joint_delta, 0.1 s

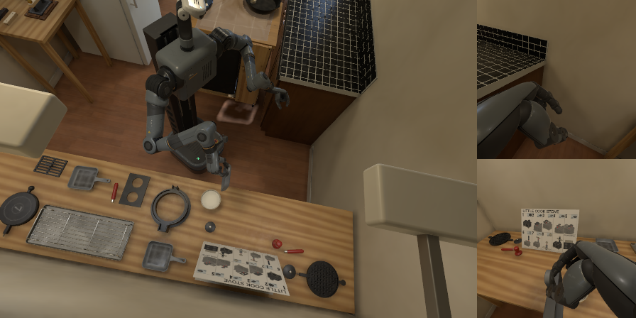R joints 17 43 -9 131 17 -102 109, 562 -290 304, 50 35 -79, 42 -90 -13, 9, tips 17 26 123, 25 58 124, 6 45 64, -14 43 56. L joints -6 57 -22 134 -6 -77 135, 526 304 203, 67 -26 -69, -36 -93 0, 15, tips 17 -25 124, 25 -68 125, 6 -44 75, -13 -40 67. Torso joints 695. Base. Camera 747 -592 1336, -16 35 -92, 76 64 11

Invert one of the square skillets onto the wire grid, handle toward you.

R502500501499501499500491t508533486i497470482m500500500r500500500 L501500500499502500499500t500500500i501499500m500500499r500500500 B495500498
